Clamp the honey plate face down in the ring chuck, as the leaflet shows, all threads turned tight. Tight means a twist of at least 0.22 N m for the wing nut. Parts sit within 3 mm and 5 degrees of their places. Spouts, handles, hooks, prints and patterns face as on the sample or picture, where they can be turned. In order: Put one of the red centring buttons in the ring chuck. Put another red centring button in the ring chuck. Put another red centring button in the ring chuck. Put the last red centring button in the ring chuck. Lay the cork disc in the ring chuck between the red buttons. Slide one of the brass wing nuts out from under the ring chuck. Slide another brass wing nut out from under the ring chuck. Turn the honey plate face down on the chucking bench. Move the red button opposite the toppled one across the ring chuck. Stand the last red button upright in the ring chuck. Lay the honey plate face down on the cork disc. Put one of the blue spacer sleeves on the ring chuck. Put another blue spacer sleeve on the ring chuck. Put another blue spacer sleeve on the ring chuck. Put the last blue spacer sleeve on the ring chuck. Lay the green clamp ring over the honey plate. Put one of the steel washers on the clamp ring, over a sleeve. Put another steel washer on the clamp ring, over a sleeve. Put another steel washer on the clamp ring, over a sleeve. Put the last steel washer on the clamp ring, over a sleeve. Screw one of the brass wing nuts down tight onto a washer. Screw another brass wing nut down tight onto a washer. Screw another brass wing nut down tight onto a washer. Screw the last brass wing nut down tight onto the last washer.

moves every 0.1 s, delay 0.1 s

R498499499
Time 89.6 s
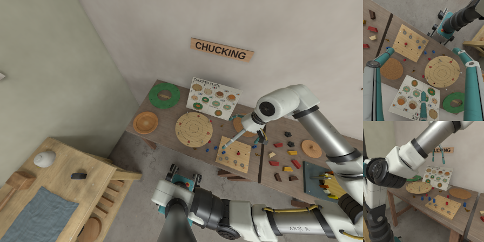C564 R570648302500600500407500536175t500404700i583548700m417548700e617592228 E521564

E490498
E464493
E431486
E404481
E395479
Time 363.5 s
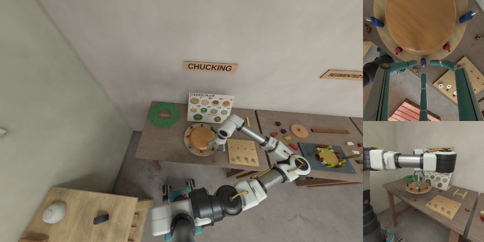C558 R562720331501600500599499511047t500470700i526515700m474515700e635655283 E490558

R499482498t500483500i515509500m484509500
Rt500483500i516509500m484509500
hold
R499498499
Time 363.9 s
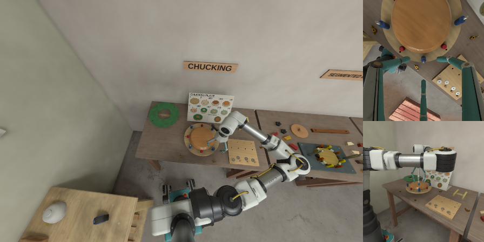C558 R562713331501600500599499511091t500448700i544526700m455526700e635654284 E490558

hold
hold
B500500501
B503502510
B508504527
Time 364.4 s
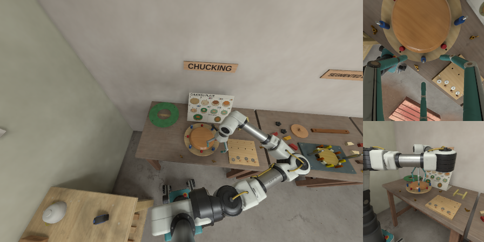C558 R562712331501600500599499511103t500442700i550529700m450529700e635654284 E490558

B514507545
B518509558
B520510563
B519510561
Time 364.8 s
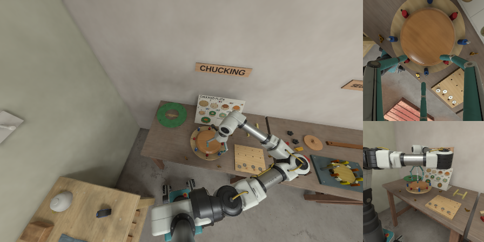C558 R561713331501600500599499511103t500442700i550529700m450529700e633654284 E490558

B516508552
B512505537
R501498497500500500500 B506502518
R502499498
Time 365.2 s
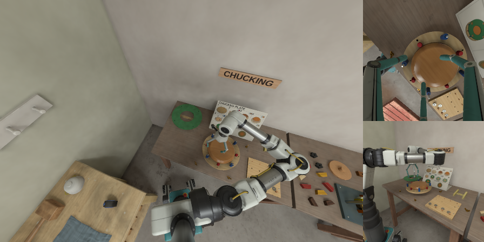C558 R562712330501600500599499511103t500442700i550529700m450529700e635654284 E490558

hold
hold
hold
hold
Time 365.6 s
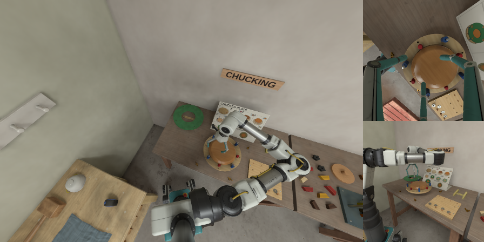C558 R562712331501600500599499511103t500442700i550529700m450529700e635654284 E490558

hold
hold
hold
R496494504
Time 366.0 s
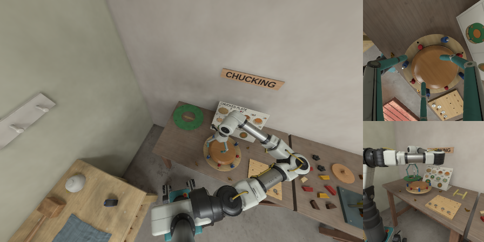C558 R562712331501600500599499511103t500442700i550529700m450529700e635654284 E490558

R492490511
R484492526
R477498540
R469505554
